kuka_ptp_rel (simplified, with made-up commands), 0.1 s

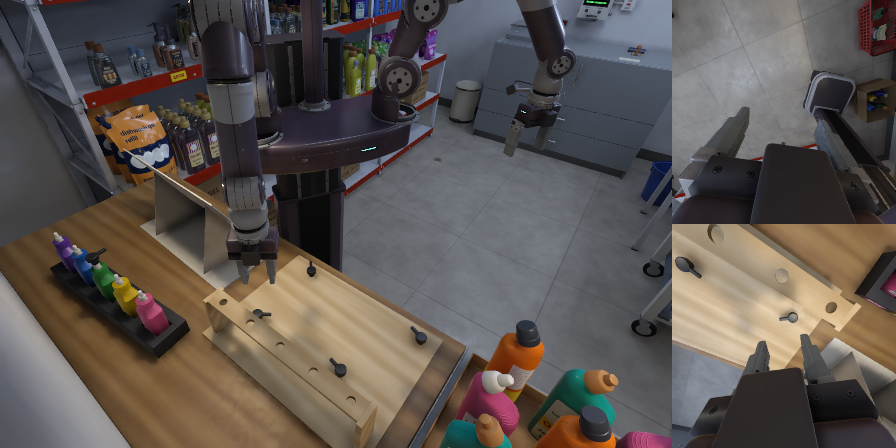R joints 15 9 60 98 -3 13 7, 329 -264 173, -1 -1 -100, -33 -94 1, 46. L joints 60 14 28 102 0 35 -60, 239 499 295, 0 0 -100, 0 -100 0, 94. Torso joints 908. Base. Camera 889 -309 762, -72 29 -64, 36 93 1

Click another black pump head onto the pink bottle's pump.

R: PTP_REL {A1 -5.16, A2 1.98, A3 -0.25, A4 -3.32, A5 -0.50, A6 1.75, A7 2.91}
L: PTP_REL {A1 0.01, A2 0.19, A3 -0.55, A4 0.34, A5 0.00, A6 0.02, A7 -0.01}
